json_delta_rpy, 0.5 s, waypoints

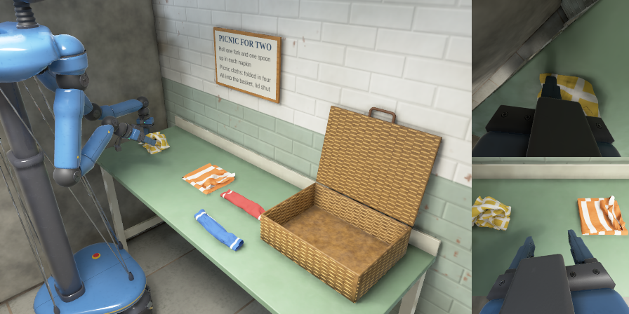R 388 -132 1009, 76 1 -64, 12 -98 13, 69. L 592 280 834, 0 0 -100, 64 -76 0, 0. Base. Camera -360 -1646 1772, 58 67 -47, 74 -67 -3

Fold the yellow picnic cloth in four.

{"right": {"position": {"x": 1.0, "y": 0.2, "z": -0.5}}, "left": {"position": {"x": -0.1, "y": -0.7, "z": 6.2}, "rotation": {"roll": -0.3, "pitch": 0.2, "yaw": 0.3}, "grip": 0.15}}
